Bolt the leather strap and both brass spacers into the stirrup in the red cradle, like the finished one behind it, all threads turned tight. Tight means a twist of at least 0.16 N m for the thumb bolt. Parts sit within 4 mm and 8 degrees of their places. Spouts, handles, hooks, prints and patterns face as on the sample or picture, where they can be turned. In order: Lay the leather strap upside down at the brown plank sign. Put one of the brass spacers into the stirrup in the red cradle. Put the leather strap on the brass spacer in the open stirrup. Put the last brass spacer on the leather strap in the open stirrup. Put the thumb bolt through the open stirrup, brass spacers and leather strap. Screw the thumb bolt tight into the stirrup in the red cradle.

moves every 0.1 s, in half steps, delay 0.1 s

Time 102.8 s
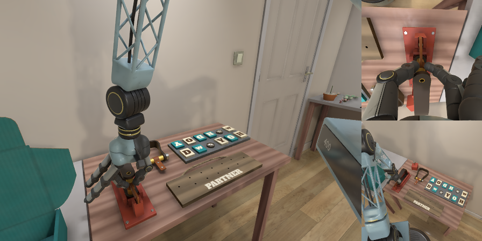C522 R456599359488599506413492452017t500479676i530622659m500519678r470618663e509426332

R525448489500490500500t500489500i500502498m500511500
R518432520500490497500i500502498r500505496
R502428556498492496500i500503497r500503497
R479436581496500495500
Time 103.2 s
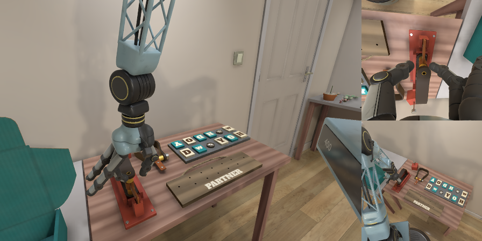C522 R459587362489599505416493446037t500469676i530622659m500529678r470619662e518418332

R464450592497508493500r500505496
R453464597497514493500r500505495
R448476598497516493500r500506495e473532525
R447488599498516496500r500505496
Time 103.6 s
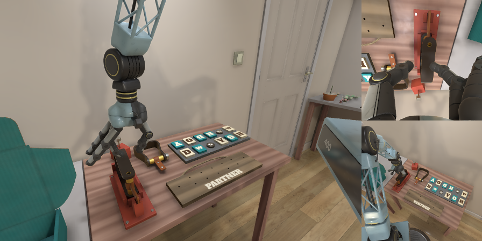C522 R451579381493600503412495453038t500468676i530622659m500530678r470619662e518420338

R443500597498512496500
R443508597498510496500r500505496
R443514597498510496500
R443520594500508497500
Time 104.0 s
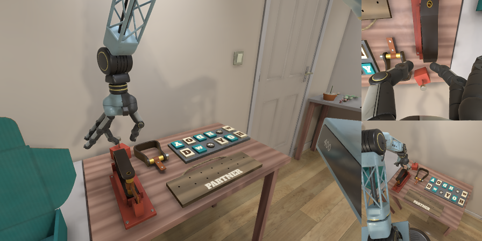C522 R440580400497600501408498460038t500468676i530622659m500530678r470624658e510432347

R443524594500506497500
R443524594500506497500r500502498
R446524594498508499500
R449522582500506500500
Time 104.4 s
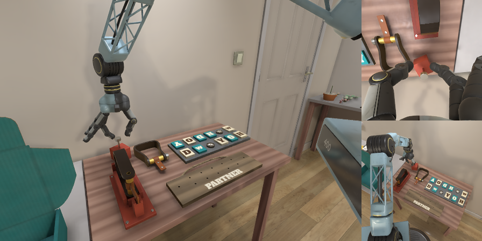C522 R428584419500600500406500465038t500468676i530622659m500530678r470623659e502449358

R457518570500506500500
R470512550r500503497
R482508532
R492502514502500501500
